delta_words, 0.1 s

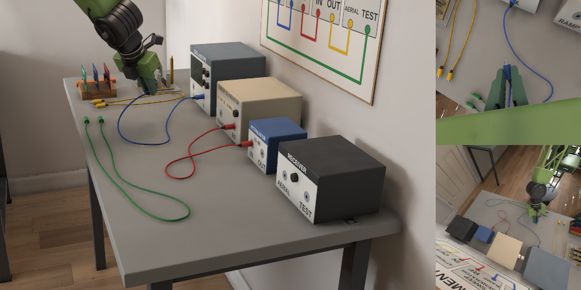R -170 450 1365, 25 87 43, 86 1 -51, 12. Base. Camera 1344, 1 40 92, 100 -2 0

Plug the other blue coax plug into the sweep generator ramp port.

R right 36 down 6 near 13 tipnear 1 cw 10 close 12
